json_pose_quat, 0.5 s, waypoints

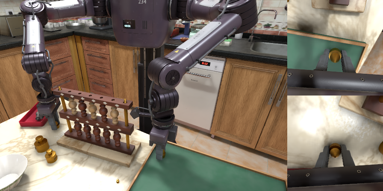R 498 -247 15, 0 0 -100, 90 43 0, 27. L 523 244 53, 0 0 -100, -100 0 0, 27. Base. Camera 948 348 512, -82 -32 -48, -36 93 -1
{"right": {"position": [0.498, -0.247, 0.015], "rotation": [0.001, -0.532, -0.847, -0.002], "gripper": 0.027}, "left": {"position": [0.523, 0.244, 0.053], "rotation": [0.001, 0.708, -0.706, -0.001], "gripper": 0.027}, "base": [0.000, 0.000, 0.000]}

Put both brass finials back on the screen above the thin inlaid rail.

{"right": {"position": [0.498, -0.246, 0.066], "rotation": [0.001, -0.492, -0.871, -0.001], "gripper": 0.000}, "left": {"position": [0.523, 0.244, 0.098], "rotation": [0.002, 0.743, -0.669, -0.001], "gripper": 0.000}}
